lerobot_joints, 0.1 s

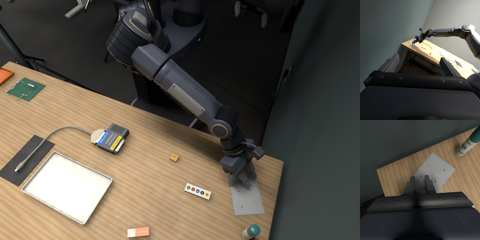R joints 41 55 32 70 113 -27 23, 680 -436 33, 58 -8 -81, -14 -99 0, 25. L joints 21 27 -3 133 87 69 31, 394 98 198, 43 -90 -7, -84 -43 33, 110. Torso joints 470. Camera 650 -744 695, -34 45 -82, 82 58 -2
{"right_j1.pos": 40.6, "right_j2.pos": 55.4, "right_j3.pos": 32.1, "right_j4.pos": 69.6, "right_j5.pos": 112.6, "right_j6.pos": -27.5, "right_j7.pos": 23.2, "right_grip.pos": 23, "left_j1.pos": 20.7, "left_j2.pos": 26.8, "left_j3.pos": -2.9, "left_j4.pos": 133.4, "left_j5.pos": 86.6, "left_j6.pos": 69.2, "left_j7.pos": 31.1, "left_grip.pos": 100, "t1.pos": 470.5}

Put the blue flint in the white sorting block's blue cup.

{"right_j1.pos": 43.0, "right_j2.pos": 59.5, "right_j3.pos": 37.5, "right_j4.pos": 64.9, "right_j5.pos": 115.4, "right_j6.pos": -29.2, "right_j7.pos": 11.9, "right_grip.pos": 11, "left_j1.pos": 20.7, "left_j2.pos": 26.9, "left_j3.pos": -2.9, "left_j4.pos": 133.4, "left_j5.pos": 86.5, "left_j6.pos": 69.2, "left_j7.pos": 31.1, "left_grip.pos": 100, "t1.pos": 470.5}
